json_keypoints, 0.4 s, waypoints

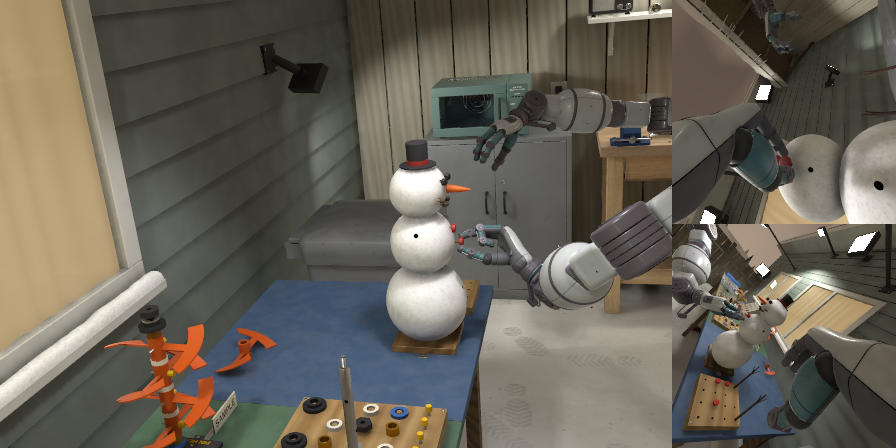R 718 -344 356, 46 32 -83, 33 80 49, 78, tips 21 9 153, 30 107 154, 6 107 154. L 736 118 261, 98 15 15, -2 76 -65, 8, tips 22 -37 153, 24 -76 155, 9 -55 83. Base. Camera 484 1828 914, 31 -90 -32, -95 -30 -10
{"right": {"points": [663.1, -382.3, 455.6, 702.0, -383.2, 331.9, 734.3, -304.3, 380.4], "thumb": [20.9, 8.6, 152.9], "index": [30.2, 107.2, 154.4], "middle": [5.8, 107.1, 154.4]}, "left": {"points": [618.5, 99.7, 243.3, 735.5, 128.4, 252.4, 736.0, 107.3, 270.4], "thumb": [21.7, -37.2, 153.3], "index": [23.8, -76.1, 155.0], "middle": [9.1, -54.7, 82.5]}, "base": [0.0, 0.0, 0.000]}

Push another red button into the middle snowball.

{"right": {"points": [663.9, -382.3, 455.5, 702.8, -383.1, 331.9, 735.0, -304.3, 380.4], "thumb": [21.0, 8.4, 152.9], "index": [30.1, 106.2, 154.2], "middle": [5.9, 106.5, 154.4]}, "left": {"points": [626.6, 99.3, 241.8, 743.3, 129.1, 252.1, 743.7, 107.0, 270.8], "thumb": [21.6, -36.3, 153.3], "index": [23.7, -77.3, 155.0], "middle": [9.1, -54.8, 82.1]}, "base": [-0.1, -0.6, 0.001]}
